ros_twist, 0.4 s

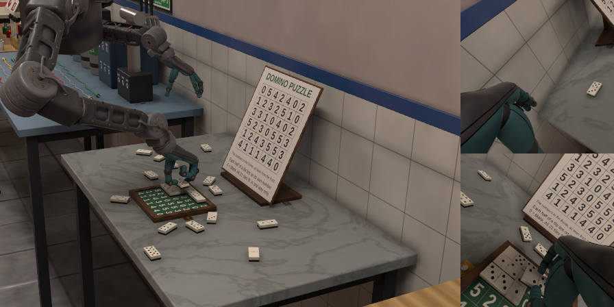R 364 -241 44, -1 -1 -100, 81 59 -1, 11, tips 17 28 107, 18 64 108, 6 45 63, -10 42 56. L 295 352 155, 0 0 -100, -100 0 0, 96, tips 15 12 123, 21 -106 124, 4 -106 125, -13 -107 122. Camera 586 -1941 755, -5 94 -34, 100 6 2

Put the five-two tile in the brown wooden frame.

right_twist: {linear: {x: 0.028, y: -0.044, z: -0.022}, angular: {x: 0.01, y: 0.01, z: -0.21}}
right_gripper: {position: 0.000}
right_thumb: {thumb_x: 0.000, thumb_y: 0.000, thumb_z: 0.000}
right_index: {index_x: 0.000, index_y: 0.000, index_z: 0.000}
right_middle: {middle_x: 0.000, middle_y: 0.000, middle_z: 0.000}
right_ring: {ring_x: 0.000, ring_y: 0.000, ring_z: 0.000}
left_twist: {linear: {x: 0.000, y: 0.000, z: 0.000}, angular: {x: 0.00, y: 0.00, z: 0.00}}
left_gripper: {position: 0.096}
left_thumb: {thumb_x: 0.000, thumb_y: 0.000, thumb_z: 0.000}
left_index: {index_x: 0.000, index_y: 0.000, index_z: 0.000}
left_middle: {middle_x: 0.000, middle_y: 0.000, middle_z: 0.000}
left_ring: {ring_x: 0.000, ring_y: 0.000, ring_z: 0.000}
